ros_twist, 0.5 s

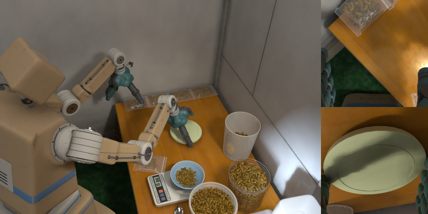R 781 -304 43, 36 -29 -89, 79 60 13, 156, tips 0 -96 179, 43 97 181, 14 97 181, -14 97 181, -43 97 181. L 703 45 190, 9 -5 -99, 9 -99 5, 156, tips 0 97 180, 43 -93 183, 14 -93 183, -14 -93 183, -43 -93 183. Camera -332 -806 1299, 64 39 -67, 51 -86 -1

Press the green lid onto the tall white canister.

right_twist: {linear: {x: -0.001, y: -0.001, z: 0.018}, angular: {x: 0.00, y: 0.00, z: 0.00}}
right_gripper: {position: 0.153}
right_thumb: {thumb_x: 0.000, thumb_y: 0.000, thumb_z: 0.000}
right_index: {index_x: 0.000, index_y: -0.003, index_z: 0.002}
right_middle: {middle_x: 0.000, middle_y: 0.000, middle_z: 0.000}
right_ring: {ring_x: 0.000, ring_y: 0.000, ring_z: 0.000}
right_little: {little_x: 0.000, little_y: 0.000, little_z: 0.000}
left_twist: {linear: {x: 0.000, y: 0.000, z: 0.000}, angular: {x: 0.00, y: 0.00, z: 0.00}}
left_gripper: {position: 0.156}
left_thumb: {thumb_x: 0.000, thumb_y: 0.000, thumb_z: 0.000}
left_index: {index_x: 0.000, index_y: 0.000, index_z: 0.000}
left_middle: {middle_x: 0.000, middle_y: 0.000, middle_z: 0.000}
left_ring: {ring_x: 0.000, ring_y: 0.000, ring_z: 0.000}
left_little: {little_x: 0.000, little_y: 0.000, little_z: 0.000}
